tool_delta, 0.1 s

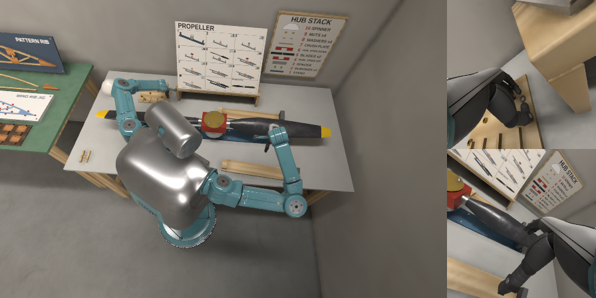R 268 906 548, 0 100 0, 31 0 95, 96, tips 15 -22 118, 21 115 118, 4 117 120. L -361 1196 1092, 0 100 0, 20 0 -98, 14, tips 17 -27 106, 17 -67 107, 7 -43 74. Base. Camera 1199, 4 88 47, 100 -4 0

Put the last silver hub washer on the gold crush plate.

R500501501500500500500t500500500 L500500504500500500498t500497500i500502501m500500500 B500500500
